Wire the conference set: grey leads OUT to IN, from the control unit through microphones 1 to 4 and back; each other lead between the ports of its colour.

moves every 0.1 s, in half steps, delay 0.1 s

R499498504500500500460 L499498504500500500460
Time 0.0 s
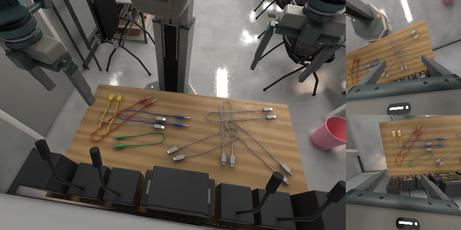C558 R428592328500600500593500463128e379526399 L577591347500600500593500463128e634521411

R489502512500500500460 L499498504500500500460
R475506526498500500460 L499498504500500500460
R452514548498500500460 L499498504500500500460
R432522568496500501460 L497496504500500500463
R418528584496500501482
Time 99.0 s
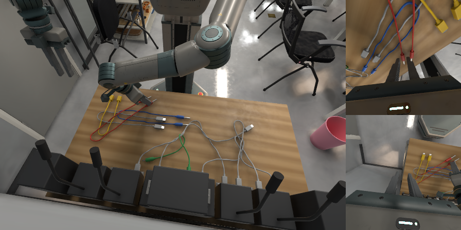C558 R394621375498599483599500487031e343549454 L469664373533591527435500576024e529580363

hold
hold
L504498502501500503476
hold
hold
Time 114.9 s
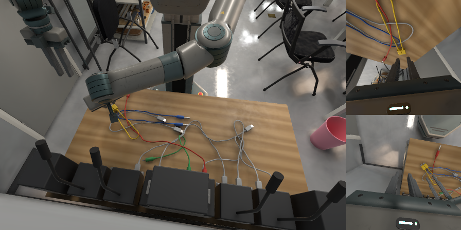C558 R393621376498599483599500487031e343548454 L428649361472586542416500445025e525578364

hold
hold
hold
L498500504498498499500
L490508515495496497500
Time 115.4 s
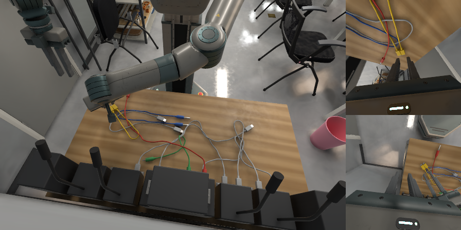C558 R394621375498599483599500487031e343548454 L427651362472586542416500445025e525579365

L481518531490492493500
L471528546482486487500
L465536554479482483500
L466546553482486487500e451496523
L472554544490492493500e452514526
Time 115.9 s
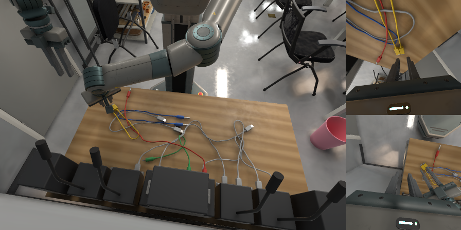C558 R393621376498599483599500487031e343548454 L421657370477593529422500438025e519578367

L485550528
L495540511
L508524497
L516514485
L521506479
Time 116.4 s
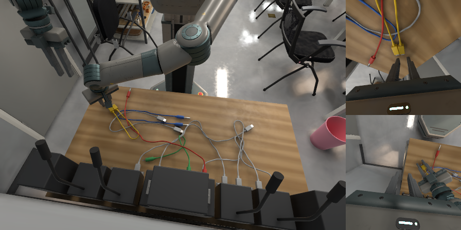C558 R394621375498599483599500487031e343548454 L420666372477593528423500437025e517582369

L522500477
L525498476
L525498476
L525498474
L522496477
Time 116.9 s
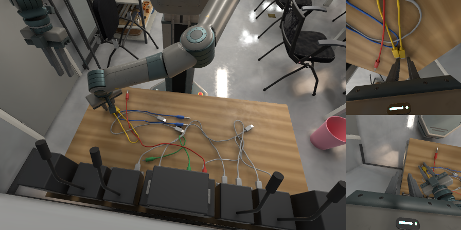C558 R394621375498599483599500487031e343548454 L424666367477593528423500437025e520582368

L516498485
L510498494
L504498500
L504498502498500499475
hold
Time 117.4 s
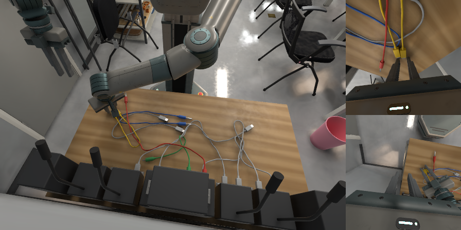C558 R394621375498599483599500487031e343548454 L426666365477593528423500437020e522582367

hold
hold
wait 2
L489496499
L477496498
L465498499
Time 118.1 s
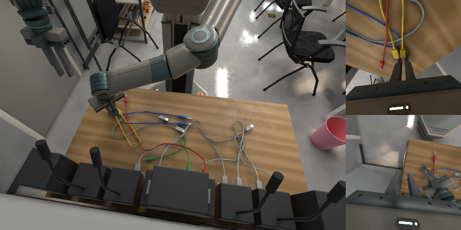C558 R394621375498599483599500487031e343548454 L425666364477594527423500437011e520582368

L465498499500500500520
L478498500
L491496500
hold
hold
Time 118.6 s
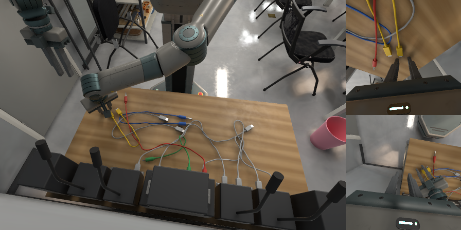C558 R393621375498599483599500487031e343548454 L420666364478594528423500437031e514583371

hold
hold
L508498502500502500496
L515498501502506501500
L520498496502508501500
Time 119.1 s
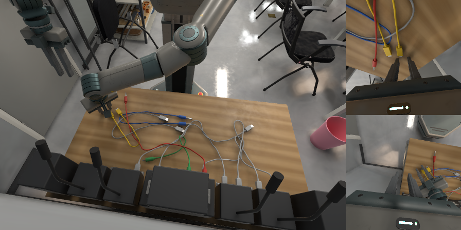C558 R393621375498599483599500487031e343548454 L420666364478593528422500438027e514583371

L519498493501510503500
L519498487
L519498483500506500500
L520498481500502500500e496496498
L518498480
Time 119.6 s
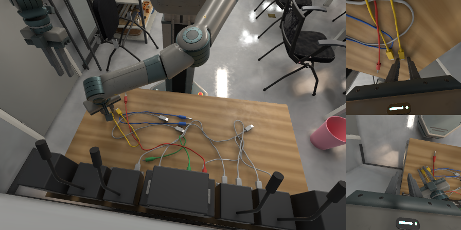C558 R394621375498599483599500487031e343548454 L424666361479593530419500442027e516583370

L518498480
L517498482
L512496488
hold
hold
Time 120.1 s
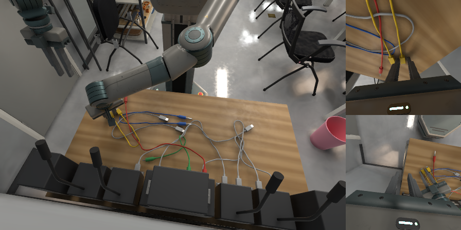C558 R394621375498599483599500487031e343548454 L427666357478593530419500442027e518582369

L504498502500500500473
hold
hold
hold
hold
hold
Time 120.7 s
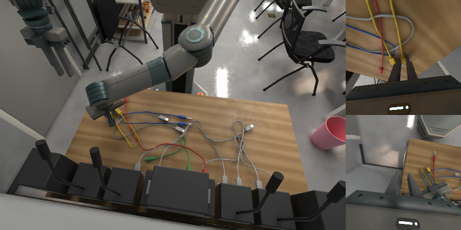C558 R394621375498599483599500487031e343548454 L427666357478593530419500442017e518583369

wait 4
L505476503
L509450500
L521418488
L538404476500498500500e540444468
L559404455502480501500e573442457
L575418440504460502500e602448453
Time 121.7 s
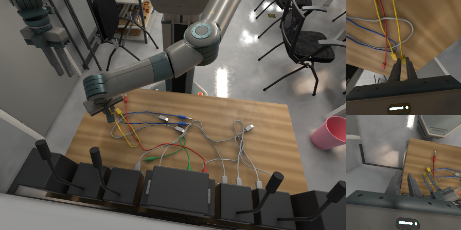C558 R394621375498599483599500487031e343548454 L430654354478593529419499441017e526573363

L581432432505440504500e622458454
L580440434505432504500
L574448438504428506500
L571458443504426506500
L570470447504426506500
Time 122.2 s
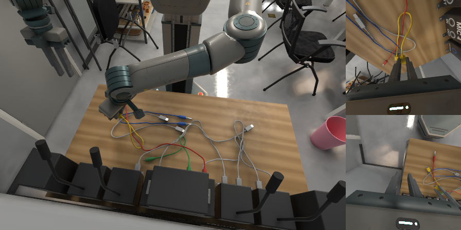C558 R394621375498599483599500487031e343549454 L446640340464592518454499411017e553564354

L569478448502426505500e595466492
L569484448502426505500e584464495
L568488450501424507500
L569490453499424506500
L569490453499426506500
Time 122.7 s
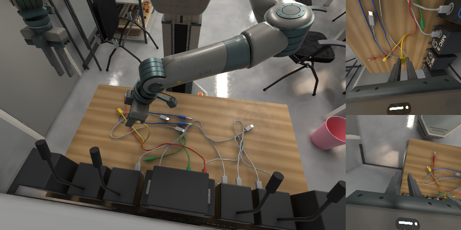C558 R394621375498599483599500487031e343549454 L461636328456590496508499400017e573557353

L569488453499426506500
L570490451499426506500
L571492452497424505500
L573494453496424503500e527490504
L576498452496424505500e521494503
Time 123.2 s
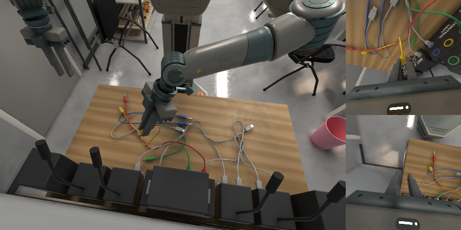C558 R394621375498599483599500487031e343549454 L477635316463587469564500423017e583553354

Re500498496 L580502452496424505500e516504503
L589510452496424505500e517518501
L593518449495426502500e511522501
L584530434495430502500
L565538418495438502500
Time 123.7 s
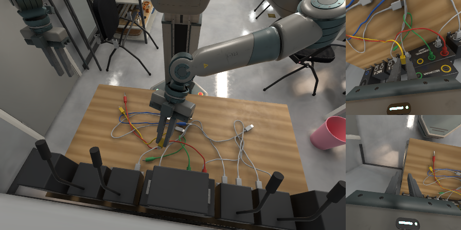C558 R394621375498599483599500487031e343549454 L493637306481586452593500463017e586556355

L538538420496458500500
L515534436
L503520461
hold
hold
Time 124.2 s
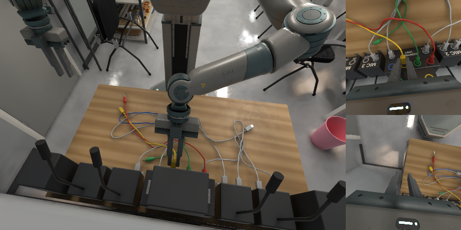C558 R393621375498599483599500487031e343549454 L499644292493585447599499486017e581562354

hold
hold
hold
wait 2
L501498503
hold
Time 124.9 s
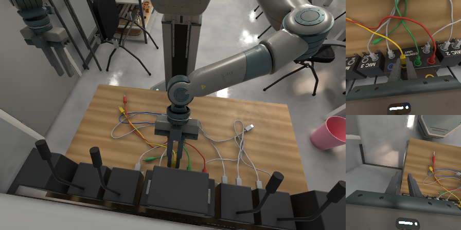C558 R394621375498599483599500487031e343549454 L499644292493584447599499486017e581562354

hold
L500498500504500500500
L501500498511500501500
L500500496513500500500
L500500491e481494498
L498498490
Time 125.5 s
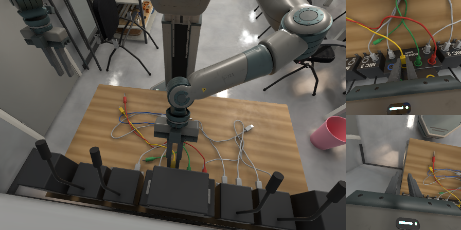C558 R394621375498599483599500487031e343549454 L499644291493588452599500486017e580562354

L501496489
L501498489
L501498485
L500498480497498501500
L500498476
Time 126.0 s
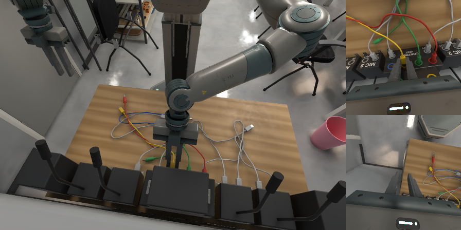C558 R394620376498598483599500487031e343549454 L498644290493589454599500486017e578561354

L500498471
L498498466
L502500496496500500500
hold
hold
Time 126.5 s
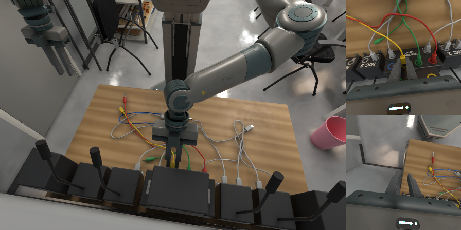C558 R394621375498599483599500487031e343549454 L498645290494589455599500486017e577561354

hold
hold
hold
L504496497495500502500
L504496502
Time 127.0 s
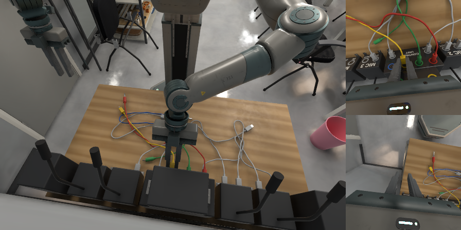C558 R393621375498599483599500487031e343549454 L498645291493588454599500486017e578561354

hold
hold
hold
L503496504
hold
L506496505497500501500
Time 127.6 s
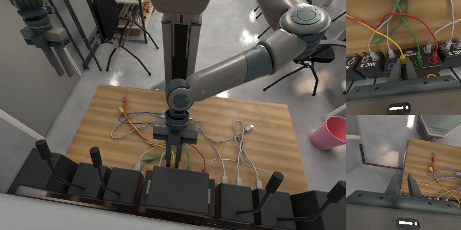C558 R394621375498599483599500487031e343549454 L498644291493588453599500486017e579561354

L508496506496500500500
L507496503
L504496497
L502498490
L501498489
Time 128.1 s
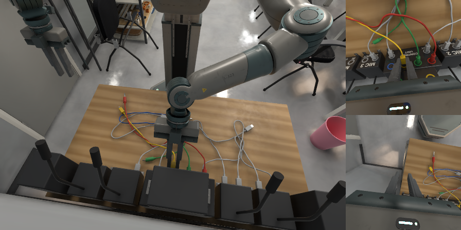C558 R394621375498599483599500487031e343549454 L499644291493587451599500486017e580561354

L501498489
L501496485
L500496480
L500496478
L499496475
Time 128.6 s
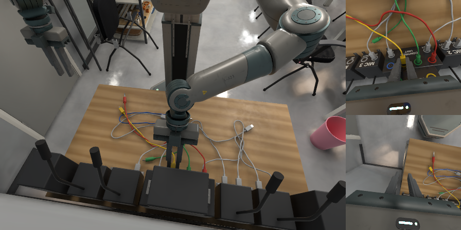C558 R394620376498598483599500487031e343549454 L499644289493588453599500486017e578562354

L500496471
L499498469
L503500504500500500500
hold
hold
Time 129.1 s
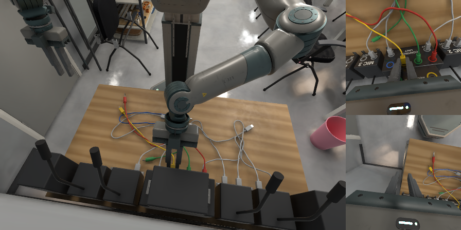C558 R393621375498599483599500487031e343549454 L499644288494588453599500486017e578562354

hold
hold
hold
L503502508
L503502512
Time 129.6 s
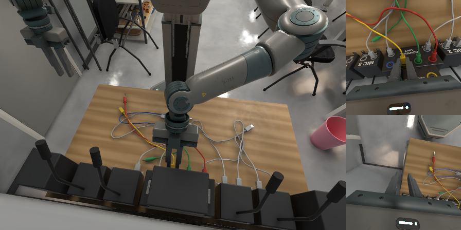C558 R394621375498599483599500487031e343549454 L499644288494588453599500486017e578562354

hold
hold
hold
L503496504500500500500
hold
hold
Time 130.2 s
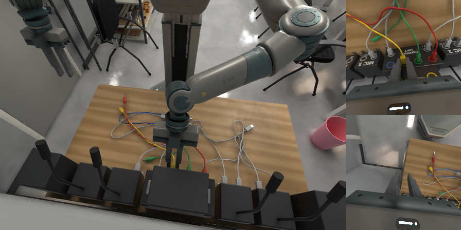C558 R394621375498599483599500487031e343549454 L499644288493587452599500486017e579562354

hold
L503498504
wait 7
L502498501500500500510
hold
hold
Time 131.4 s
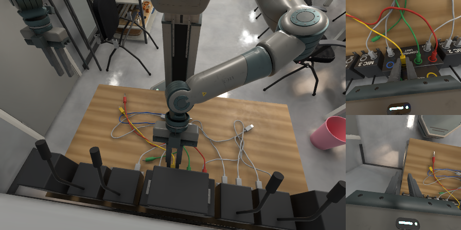C558 R394621375498599483599500487031e343549454 L499644288493587452599500486027e578562354

hold
L502496505
L505484522503500499500
L507466541504500500500
L507444565
L502430580502502501500
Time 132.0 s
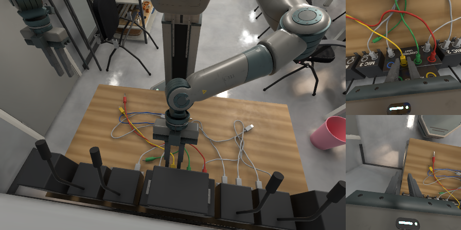C558 R394621375498599483599500487031e343549454 L499641292494588453599500486027e581560354

L482438593500520500500e528460502
L462460599500542500500e522470504
L447486594503562499500e516486503
L442504585504570500500e516498503
L443510575504574500500e513506502
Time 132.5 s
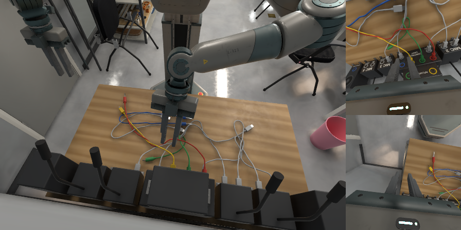C558 R394621376498599483599500487031e343549454 L491632313480589458590500457027e587554355

L448510568502574501500e511506501
L452510564502574501500e506506501
L453508562502574501500e501504498
L455508558502574501500e496504498
L456508556502576501500
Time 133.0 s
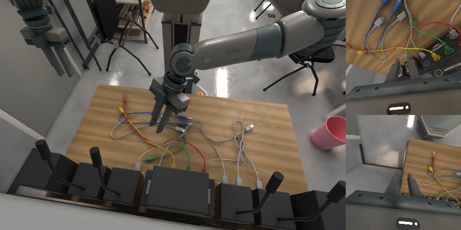C558 R394621375498599483599500487031e343549454 L481635325463589474559501419027e588554355

L458508555502576501500
L459508554502574501500
L459508554500574500500
L459506554500574500500
L458508555500576500500
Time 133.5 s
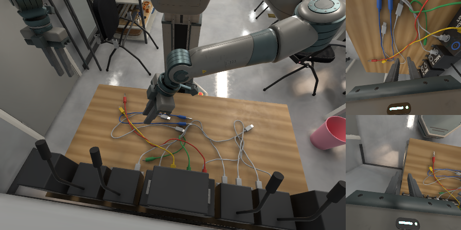C558 R394621375498599483599500487031e343549454 L471637338455589500502501400027e582558354

L461508555500574500500
L460508556500574500500e431534496
L459506554499574502500e424528497
L458508555499576502500e416526500
L457508557497574501500
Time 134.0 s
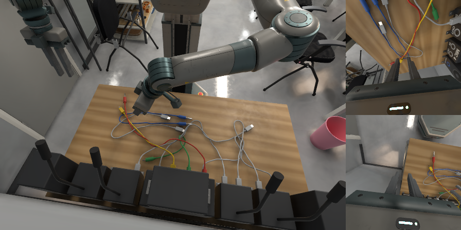C558 R394621375498599483599500487031e343549454 L462639348461589522454502411027e569565354

L456508561498574499500
L455510563498574499500
L450510565498574499500
L447512570497574501500e376514523
L442518576497572501500e370514531
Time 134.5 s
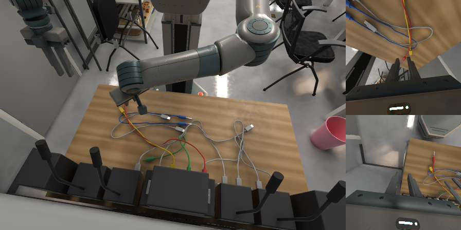C558 R394621375498599483599500487031e343548454 L451642362481590540411501454027e546569356

L441524583499570502500e373516539
L452536574499550502500
L467544560499528502500
L486536535497510501500
hold
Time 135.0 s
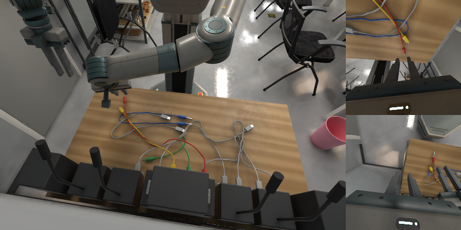C558 R393621376498599483599500487031e343548454 L441649376494590544401501486027e527574363

hold
hold
hold
L501516503498498499500
L499536502496496500500
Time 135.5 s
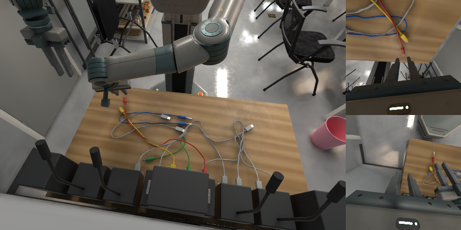C558 R393621375498599483599500487031e343548454 L441650377495590543401500487027e527574363

L497562505494494499500
L496574509493494501500e490536513
L498570514494496499500
L499556515
L499530511
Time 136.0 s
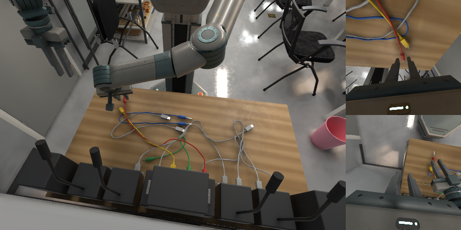C558 R394621375498599483599500487031e343548454 L440664378494592539401500483027e526581365

hold
hold
L504498502499500502473
hold
hold
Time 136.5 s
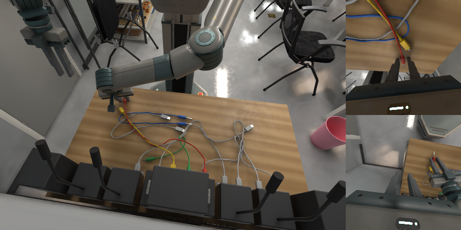C558 R394621375498599483599500487031e343548454 L440666379494592539401500483014e526582365

L502498501500500500500
hold
hold
hold
hold
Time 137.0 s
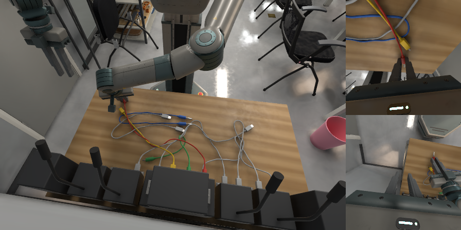C558 R394621375498599483599500487031e343548454 L440666379494592539401500483014e526582365

L504476497
L502452490500496500500
L494428480502478501500
L482424472504460500500e518460484
L464438463505444503500
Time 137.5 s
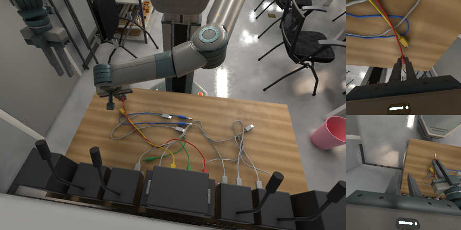C558 R394621375498599483599500487031e343548454 L438657376489592539404500473014e528577363

L451462459505440503500
L442480459506438505500
L441490461505436504500
L446496459505436504500e495502502
L450504456504436506500e497502501
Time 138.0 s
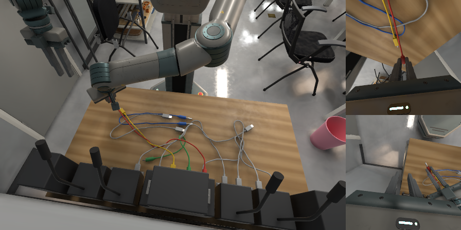C558 R393621375498599483599500487031e343549454 L426652366469589532429501429014e529576362

L451512448504436506500
L453524445502438505500
L453540440502446505500
L455554441500456504500
L468560456500472504500
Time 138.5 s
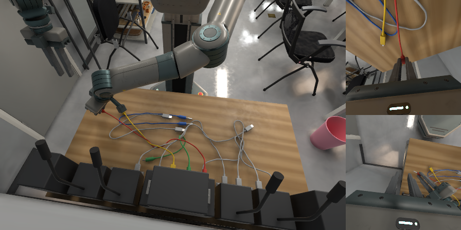C558 R394621375498599483599500487031e343549454 L416659355456588520460501408014e526580365

L482556476499486502512
L497538492
hold
L504504502497500501500
hold
